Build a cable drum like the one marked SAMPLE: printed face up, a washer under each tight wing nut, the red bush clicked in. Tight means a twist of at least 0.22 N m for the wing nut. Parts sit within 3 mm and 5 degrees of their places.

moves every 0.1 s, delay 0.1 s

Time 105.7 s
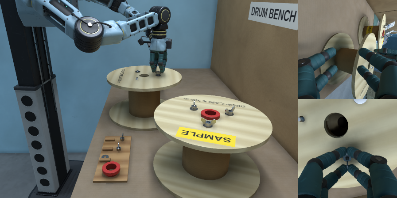C523 R510568499500600500529500596000t519493631i519506631m481507631r481493630e449526455 L516570560525554420506416445038t519527631i519473631m481473631r481527631e446505643

R497487500500477499500
R496488502501461499500
R495491503500448499500
R495493504500442500500i500480488
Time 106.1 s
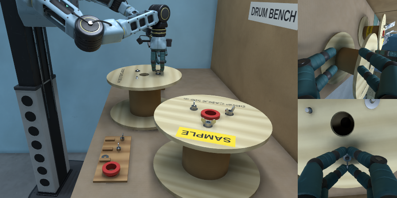C523 R510566500500600500494500600000t519493631i519506631m481507631r481493631e450524453 L516570560525554420506416445038t519527631i519473631m481473631r481527631e446505644

R495494504500440500500
R495494503500439501500
R495495503500439501500
R495495503500439501500
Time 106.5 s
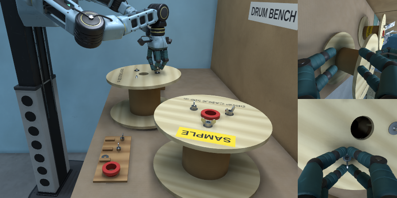C523 R509566501500600500432500574000t519493631i519506631m481507631r481493631e451520450 L517570560525554420506416445038t519527631i519473631m481473631r481527631e446505644

R494495503499439500500
R494495503500439500500
R494496504500439500500
R494496504500440500500e504493500
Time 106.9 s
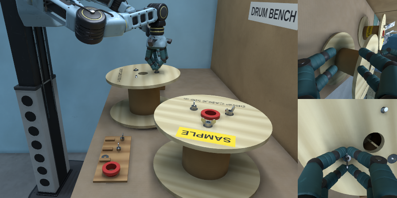C523 R508565502500600500401500514000t519492631i519506631m481507631r481493631e453517449 L516570560525554420506416445038t519527631i519473631m481473631r481527631e446505644

R495496503500441500500
R495495503500445500500
R496495502499455500500
R496496501500468500500
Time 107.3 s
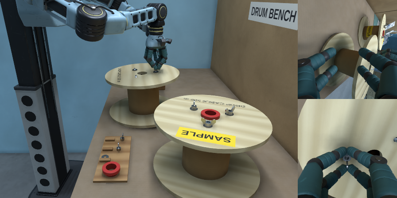C523 R507565504500600500411500453000t519493631i519506631m481507631r481493631e454515449 L516570560525554420506416445038t519527631i519473631m481473631r481527631e446505644

R497496500500481500500
R497493499
hold
hold
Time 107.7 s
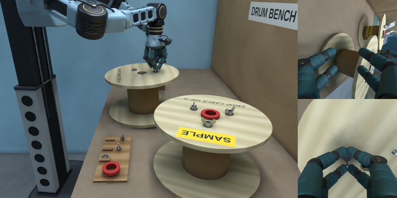C523 R507565504500600499420500439000t519493630i519506631m481507631r481493631e454514448 L516570560525554420506416445038t519527631i519473631m481473631r481527631e446505644

hold
hold
R500497500
R501499501
R502500501
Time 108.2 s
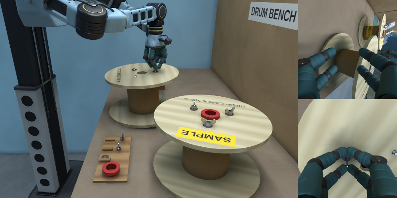C523 R507565504500600499420500440000t519493630i519506631m481507631r481493631e454514449 L516570560525554420506416445038t519527631i519473631m481473631r481527631e446505644

R503501501
R503501500
R502501500
R501500500
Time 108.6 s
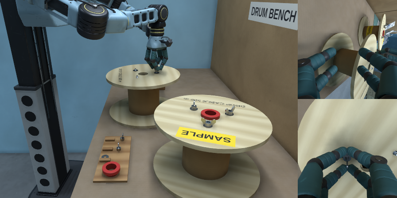C523 R509567504500600499420500440000t519493631i519506631m481507631r481493631e454514450 L516570560525554420506416445038t519527631i519473631m481473631r481527631e446505644

R500499500
R500499500
hold
hold
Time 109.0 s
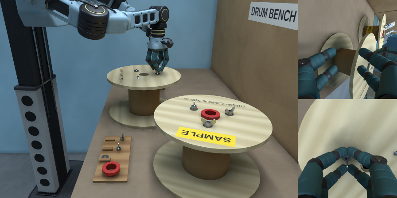C523 R510568505500600499420500440000t519493631i519506631m481507631r481493631e455514451 L516570560525554420506416445038t519527631i519473631m481473631r481527631e446505644

R498497499500504500500
R498497499500523500500
R498497499500546500500
R498497499500563499500
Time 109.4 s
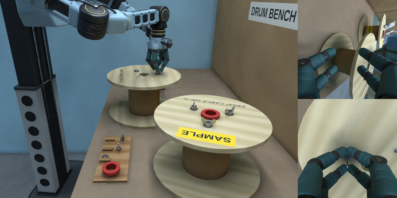C523 R510568505500600499410499457000t519492631i519506631m481507631r481493631e454515451 L516570560525554420506416445038t519527631i519473631m481473631r481527631e446505644

R498497499500571499500
R498497499500573500500
R498497499500574500500e496514509
R498497499500574500500
